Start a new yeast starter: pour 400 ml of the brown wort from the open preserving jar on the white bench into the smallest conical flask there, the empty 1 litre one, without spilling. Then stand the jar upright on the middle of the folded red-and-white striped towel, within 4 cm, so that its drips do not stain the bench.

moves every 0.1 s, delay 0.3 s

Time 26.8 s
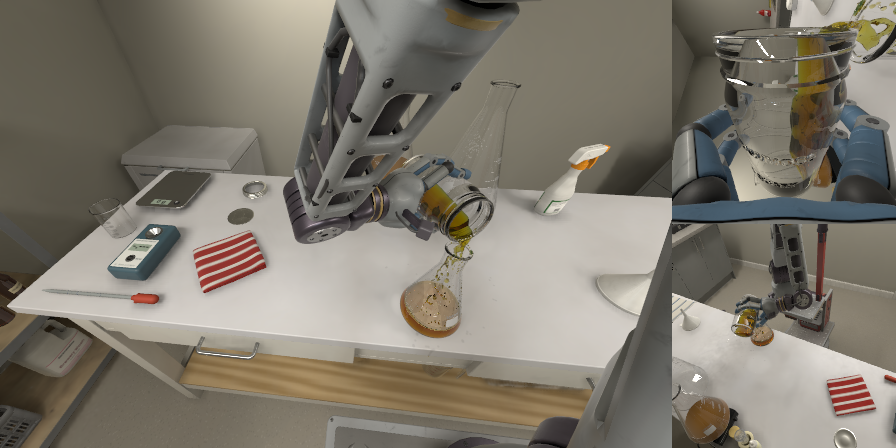C542 R550566342587522543483597486078t518454646i518548647m482550646r482453646e528474272

R499508500482500495500
R500506499483500495500
R500506500484500496500
R501505499485500496500
R500505500485500496500
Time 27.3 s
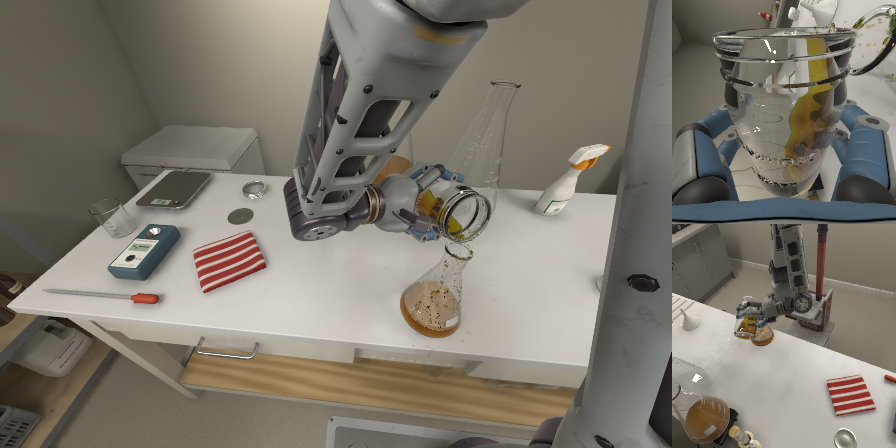C542 R550570342589526538489592463078t518454646i518548647m482550646r482453646e526476276

R499505502485500496500
R498505505485500496500
R497506508485500495500
R495508510485500495500
R494509511485500496500
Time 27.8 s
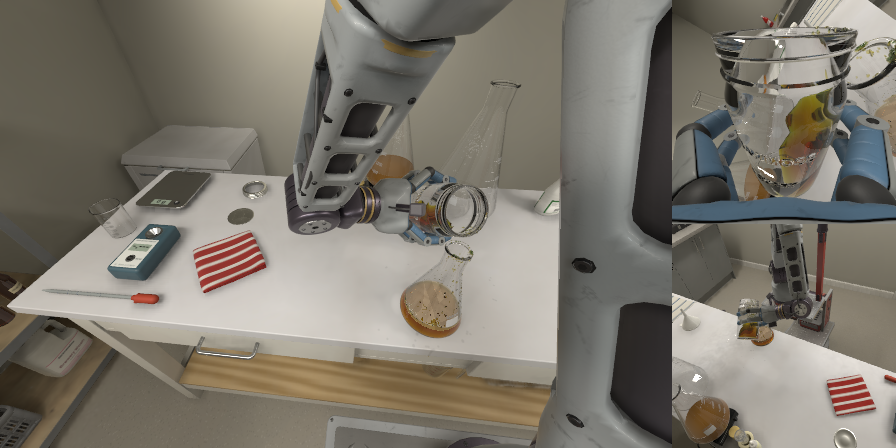C542 R550574342591528530496578437078t518454646i518548647m482550646r482453646e524478280

R494510511485500496500
R495509510487500497500
R496507508491500497500
R497503504495500499500
hold
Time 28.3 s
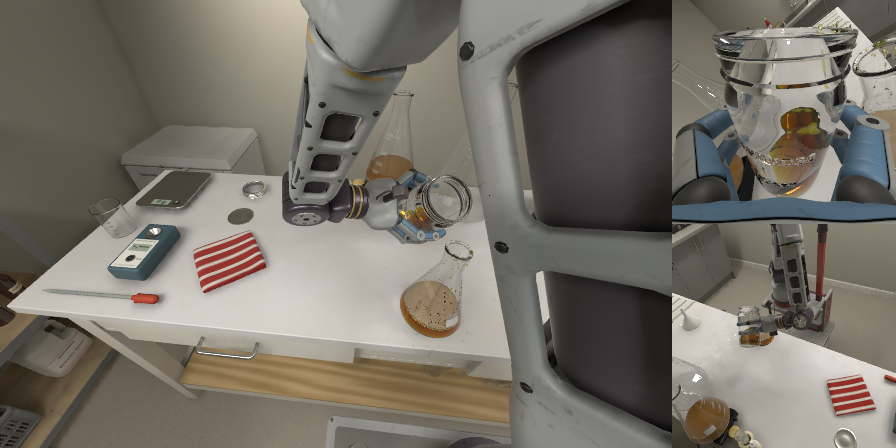C542 R548579347594527521502557418078t518454646i518548647m482550646r482453646e519483289

hold
hold
hold
R500499500
hold
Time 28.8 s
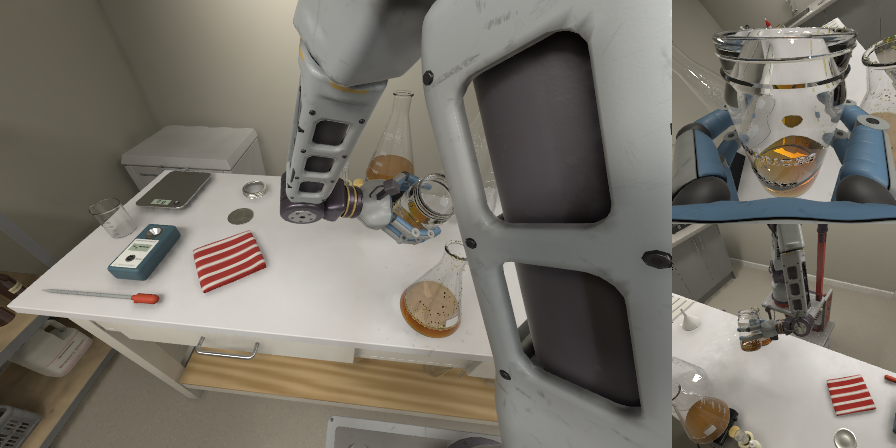C542 R546581349595527519503549413078t518454646i518548647m482550646r482453646e517486293

hold
hold
hold
hold
hold
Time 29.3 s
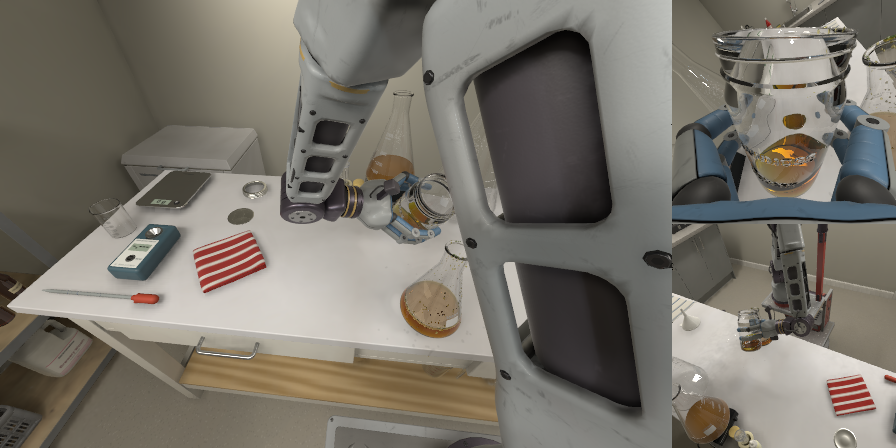C542 R547581349595527519503549413078t518454646i518548647m482550646r482453646e517486293

hold
hold
R498499500500499500500
R489500501498497499500
R477502502496494499500
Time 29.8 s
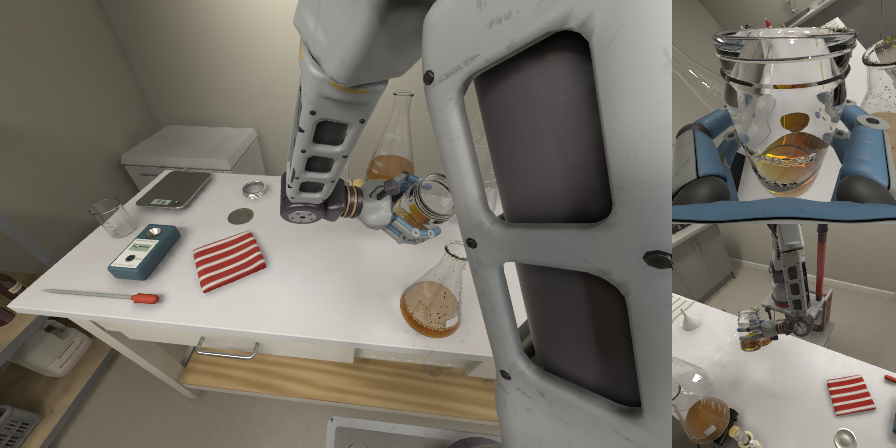C542 R547581349595527519503549413078t518454646i518548647m482550646r482453646e517486293

R463504503494490498500
R452505504493486497500
R447506504492485496500
R447506504491485495500
R448506504491485495500
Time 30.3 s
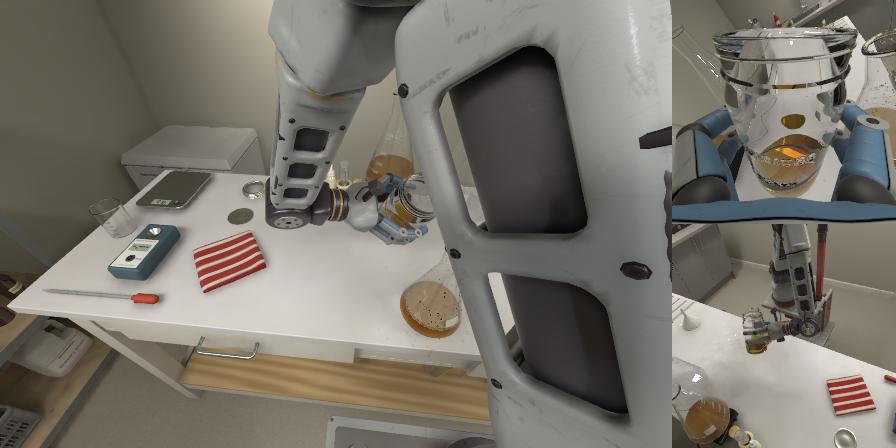C542 R537582350593526525512544411078t518454646i518548647m482550646r482453646e512488292

R448506504491485494500
R448505504492485494500
R448506504492485494500
R448506504493485494500
R448506504494486494500
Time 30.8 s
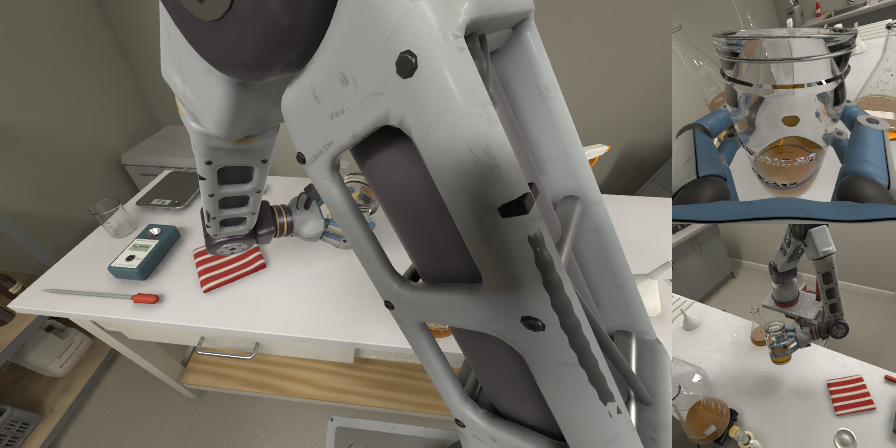C542 R512585353586524544537529412078t518454646i518548647m482550646r482453646e497494288

R448506504496486495500
R449507503496485495500
R449507503497485496500
R449508503498485496500
R449509504498485497500
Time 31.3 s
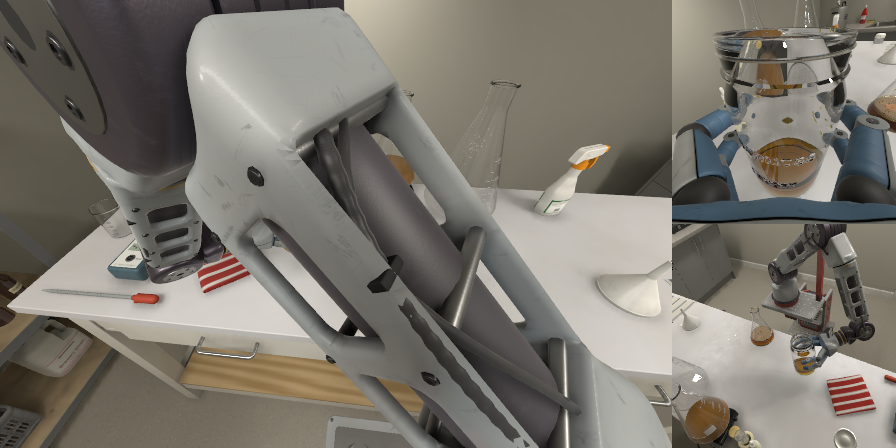C542 R481589356573521565564510424078t518454646i518548647m482550646r482453646e484502284

R449510504498486497500
R450512503499486498500
R452516503500486499500
R459517503500488500500
R468517503500491500500
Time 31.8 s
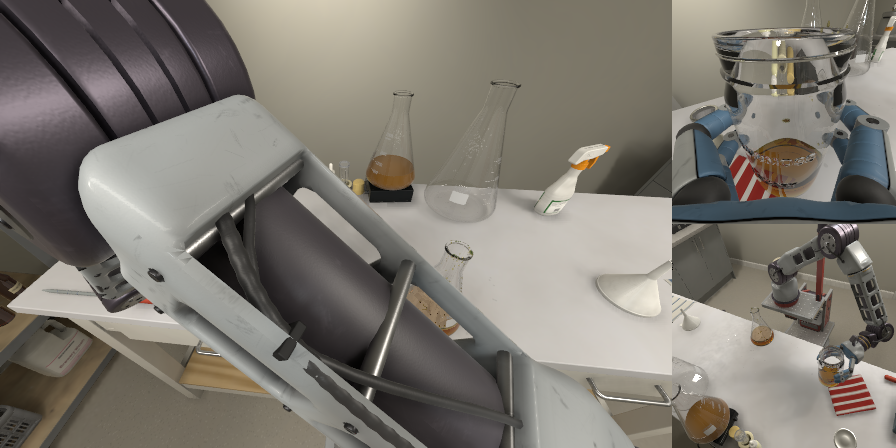C542 R452594358555519581582502443078t518454646i518548647m482550646r482453646e473511280

R480516501500494500500
R490514501500496500500
R496508501
hold
hold
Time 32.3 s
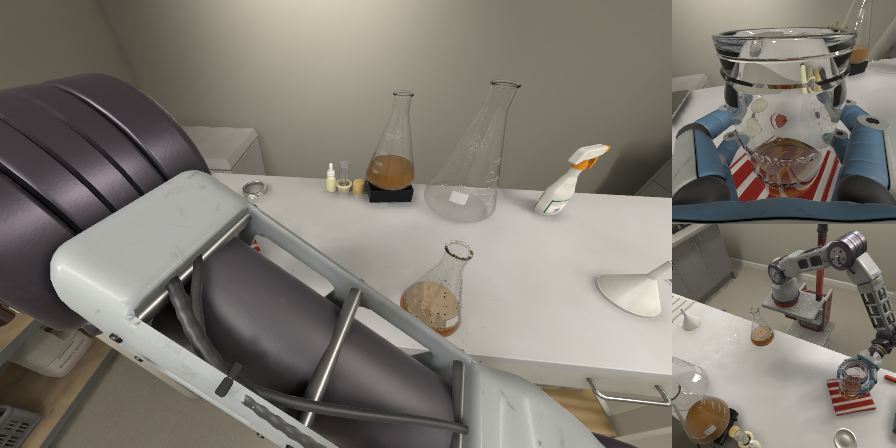C542 R432604360540518590591500460078t518454646i518548647m482550646r482453646e465521279

R501499500499500500500
hold
hold
hold
hold
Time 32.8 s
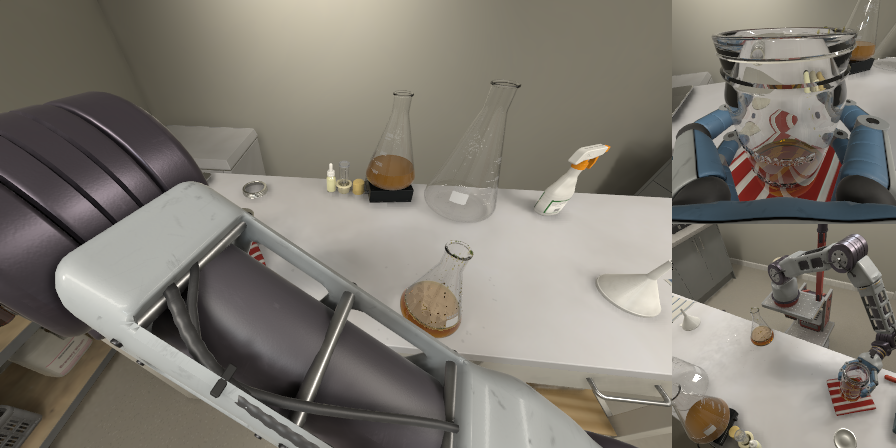C542 R431606360538518591592500461078t518454646i518548647m482550646r482453646e464523279

R500501499
R500503499
R499505500
R499505500
R500499500
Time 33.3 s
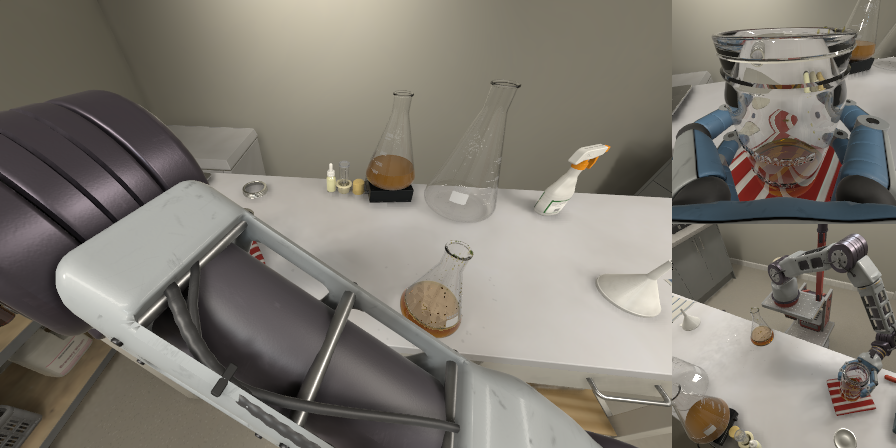C542 R431606360538519590592500461078t518454646i518548647m482550646r482453646e464523279

hold
hold
hold
hold
hold
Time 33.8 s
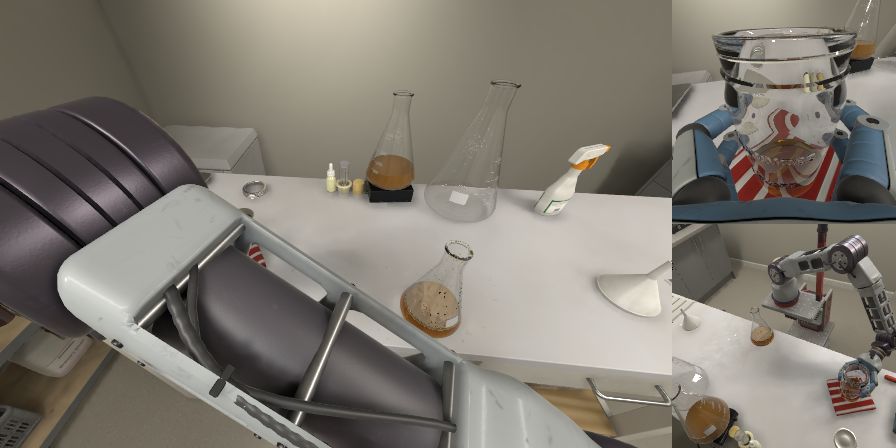C542 R431607360538519590592500461078t518454646i518548647m482550646r482453646e464523279

R500500500t500536492i500446483m500445484r500552484
Rt500514499i500477498m500477499r500522498
Rt500499500i500500501m500500501r500500501
hold
Ri500499500m500499500r500499500
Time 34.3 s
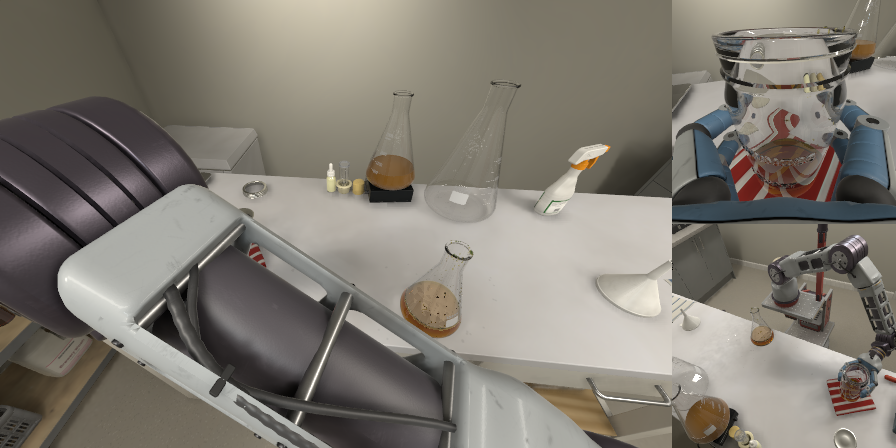C542 R431607360538519590592500461078t518454646i518548647m482550646r482453646e464523279

Rt500501500i500499500m500499500
Rt500498500i500501500m500501500r500499500
Rt500493500i500506500m500505500r500495500
Rt500489501i500510500m500510500r500490500
Rt500489501i500511500m500511500r500489500
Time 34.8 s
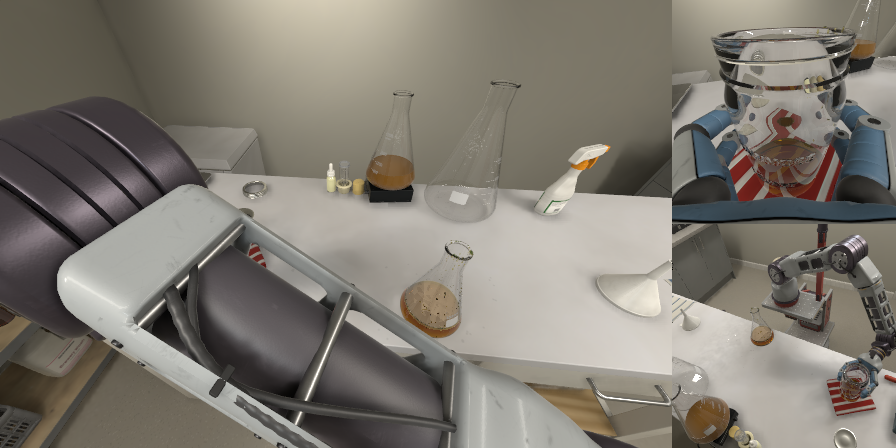C542 R431607360538519590592500461084t518451645i518551647m482553647r482450647e464523279

Rt500490501i500511500m500511500r500489500
hold
Ri500503500m500502500
Ri500499500m500499500
R500500499m500497500
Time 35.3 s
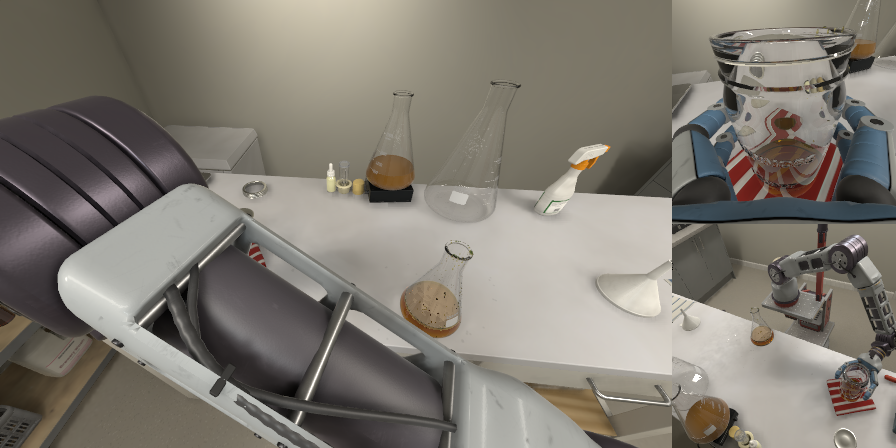C542 R431607360538519590592500461106t518439646i518561647m482563647r482440647e464523279

R497500492
R492499482
R487496470
R484493462
R482487458
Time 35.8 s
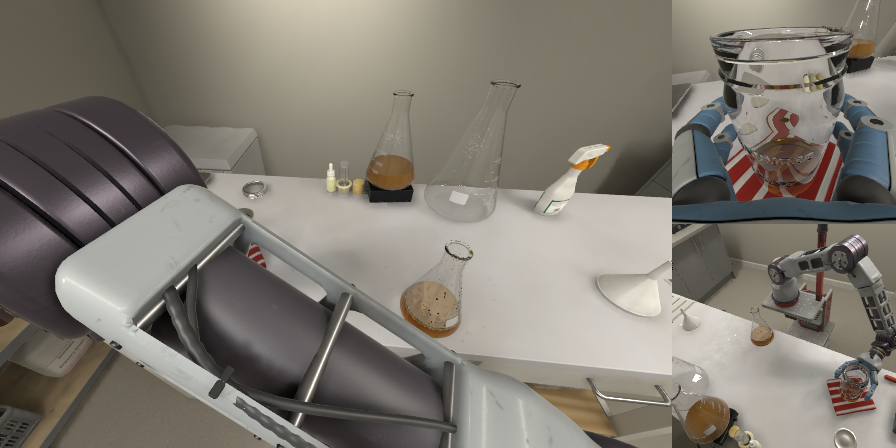C542 R431607359538519590592500461114t518434647i518565647m482565647r482435647e464523278

R482482458
R486481465
R490484474
R494490486
R497495495
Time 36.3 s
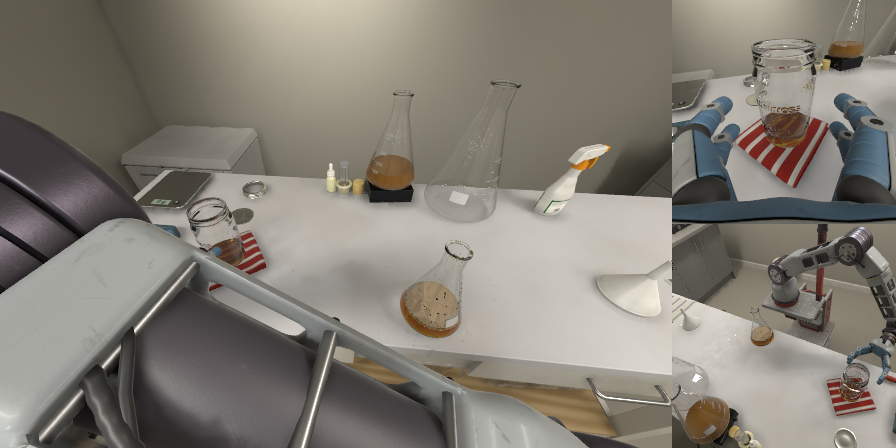C542 R422602339538519591592500461114t518434647i518565647m482565647r482435647e461521266

hold
hold
hold
hold
hold
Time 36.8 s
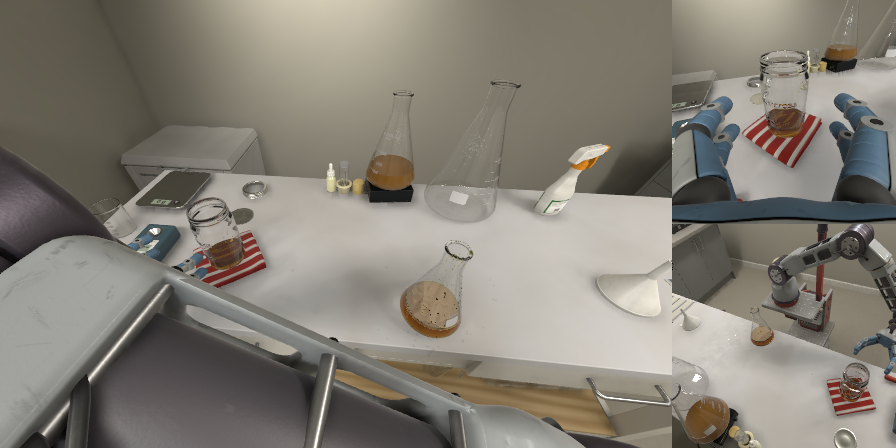C542 R420597332538519590592500461114t518434647i518565647m482565647r482435647e461518262

hold
hold
hold
hold
hold
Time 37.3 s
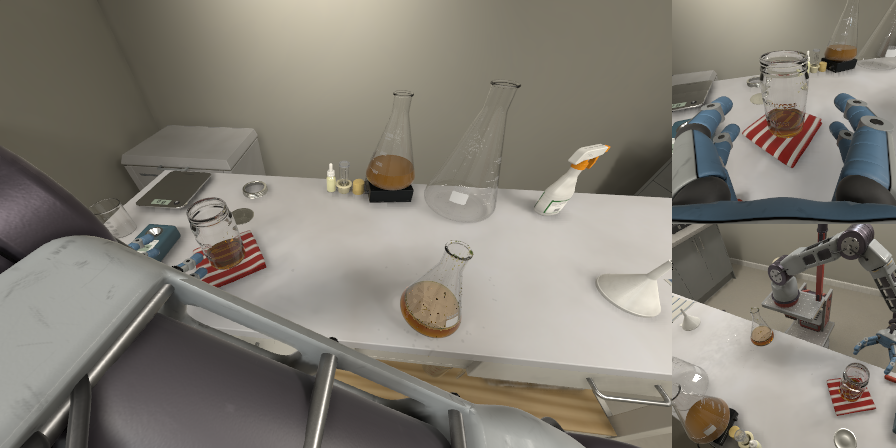C542 R420597332538519590592500461114t518434647i518565647m482565647r482435647e461519262

hold
hold
hold
hold
hold
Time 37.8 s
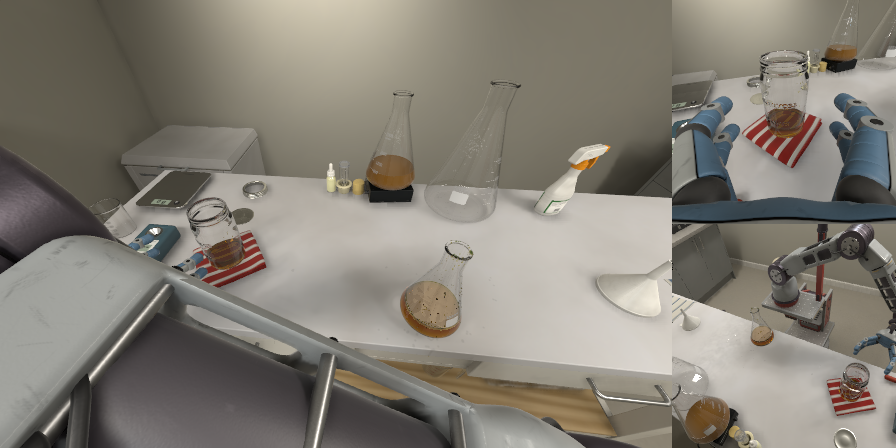C542 R420597332538519590592500461114t518434647i518565647m482565647r482435647e461519262

hold
hold
hold
hold
hold
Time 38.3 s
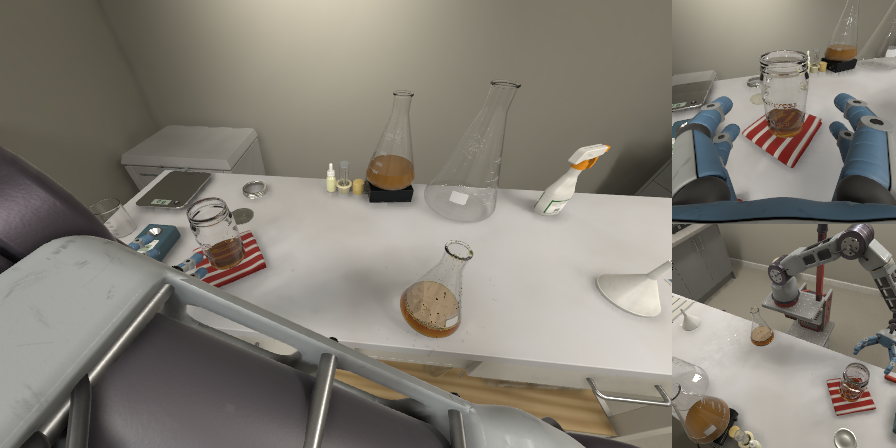C542 R420597332538519590592500461114t518434647i518565647m482565647r482435647e461519262

done
